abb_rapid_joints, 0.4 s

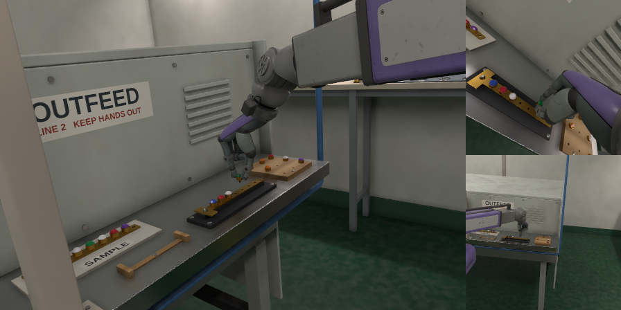R joints 28 82 123 19 -52 -35, 683 -264 53, -4 0 -100, 100 -1 -4, 0, tips 15 36 122, 16 63 122, 6 35 84, -8 31 76, -18 32 68. Torso joints 621. Base. Camera 245 286 294, 61 -74 -28, -79 -61 -9
MoveAbsJ [27.7,82.0,123.0,19.2,-51.8,-34.9], vmax, fine, tool0;
g_MoveTo 0.0;
Set_thumb [15.1,36.3,122.1];
Set_index [15.6,63.3,122.4];
Set_middle [6.4,35.3,83.6];
Set_ring [-8.5,30.7,75.9];
Set_little [-17.7,31.7,67.7];
Set_torso [621.5];
Set_base [0.0,0.0,0.0];

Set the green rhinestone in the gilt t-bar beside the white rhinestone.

MoveAbsJ [25.7,81.8,98.7,18.2,-51.2,-32.5], vmax, fine, tool0;
g_MoveTo 0.2;
Set_thumb [15.1,38.3,121.5];
Set_index [15.6,61.5,122.4];
Set_middle [6.4,35.2,83.4];
Set_ring [-8.6,30.5,75.6];
Set_little [-17.2,31.8,67.9];
Set_base [0.1,-0.1,0.0];
